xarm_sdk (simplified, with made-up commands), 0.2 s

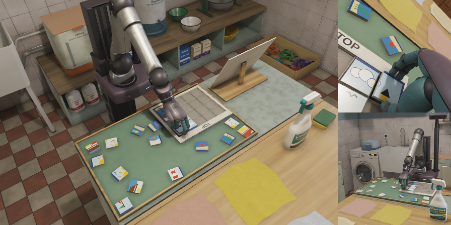R 547 22 45, 6 0 -100, 100 -1 6, 45, tips 15 17 124, 24 77 125, 6 77 125, -10 43 56, -22 42 51. Base. Camera 1216 -446 950, -60 37 -70, 57 82 -5
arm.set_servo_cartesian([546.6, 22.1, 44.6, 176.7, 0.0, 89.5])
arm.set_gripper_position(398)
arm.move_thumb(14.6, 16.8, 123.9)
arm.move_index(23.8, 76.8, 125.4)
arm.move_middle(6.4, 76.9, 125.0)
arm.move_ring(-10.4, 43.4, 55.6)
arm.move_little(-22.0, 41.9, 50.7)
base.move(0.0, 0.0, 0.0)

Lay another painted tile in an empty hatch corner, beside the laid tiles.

arm.set_servo_cartesian([545.6, 21.6, 38.8, 176.7, -0.1, 89.4])
arm.set_gripper_position(266)
arm.move_thumb(14.6, 29.8, 121.9)
arm.move_index(23.8, 70.8, 124.4)
arm.move_middle(6.4, 69.9, 124.0)
arm.move_ring(-10.6, 43.7, 55.3)
arm.move_little(-21.3, 41.0, 51.3)
base.move(-0.1, -0.1, 0.0)
